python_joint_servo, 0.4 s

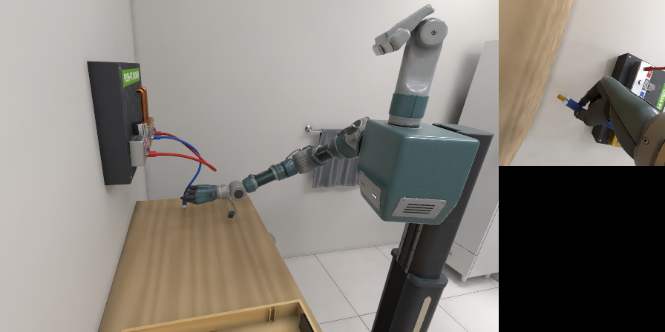R joints 31 54 -55 75 64 20 -74, 685 -342 114, 92 -35 -21, 39 90 20, 0, tips 16 36 125, 17 53 126, 6 43 71, -10 40 63, -21 39 57. Torso joints 756. Base. Camera 418 647 635, 1 -94 -34, -100 -3 6
arm.servo_j([0.548, 0.944, -0.954, 1.304, 1.116, 0.356, -1.292])
arm.gripper.move(0.000)
arm.move_thumb(0.016, 0.036, 0.125)
arm.move_index(0.017, 0.053, 0.126)
arm.move_middle(0.006, 0.043, 0.071)
arm.move_ring(-0.010, 0.040, 0.063)
arm.move_little(-0.021, 0.039, 0.057)
torso.move(0.756)
base.move(0.000, 0.000, 0.000)

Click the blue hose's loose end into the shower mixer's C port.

arm.servo_j([0.384, 1.051, -0.852, 1.474, 1.290, 0.402, -1.461])
arm.move_thumb(0.018, 0.067, 0.111)
arm.move_index(0.022, 0.023, 0.111)
arm.move_middle(0.006, 0.043, 0.066)
arm.move_ring(-0.010, 0.040, 0.059)
arm.move_little(-0.021, 0.039, 0.053)
base.move(0.000, 0.000, -0.001)
